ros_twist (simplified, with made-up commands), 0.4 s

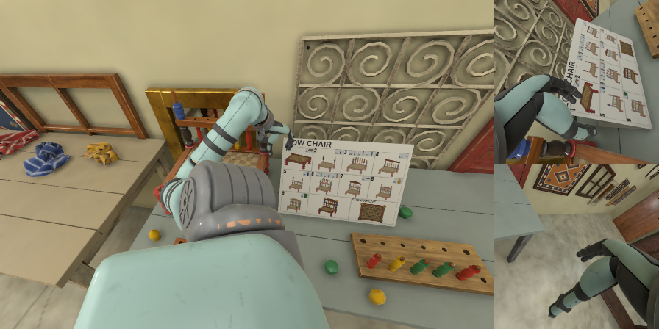R 534 -212 399, -1 0 -100, 100 0 -1, 81, tips 13 -10 103, 18 89 104, 3 90 105. L 191 566 295, 0 2 -100, -95 -30 0, 50, tips 13 -8 104, 20 -70 105, 6 -71 105. Base. Head 81 43. Camera 41 84 712, 6 72 -69, 99 -15 -7

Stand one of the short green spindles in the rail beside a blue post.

right_twist: {linear: {x: 0.000, y: 0.000, z: 0.000}, angular: {x: 0.00, y: 0.00, z: 0.00}}
right_gripper: {position: 0.081}
right_thumb: {thumb_x: 0.000, thumb_y: 0.000, thumb_z: 0.000}
right_index: {index_x: 0.000, index_y: 0.000, index_z: 0.000}
right_middle: {middle_x: 0.000, middle_y: 0.000, middle_z: 0.000}
left_twist: {linear: {x: 0.161, y: -0.151, z: -0.067}, angular: {x: -0.01, y: 0.00, z: -0.70}}
left_gripper: {position: 0.050}
left_thumb: {thumb_x: 0.000, thumb_y: 0.000, thumb_z: 0.000}
left_index: {index_x: 0.000, index_y: 0.000, index_z: 0.000}
left_middle: {middle_x: 0.000, middle_y: 0.000, middle_z: 0.000}
cmd_vel: {linear: {x: 0.000, y: 0.000}, angular: {z: 0.000}}
head: {pan: 0.00, tilt: 0.00}
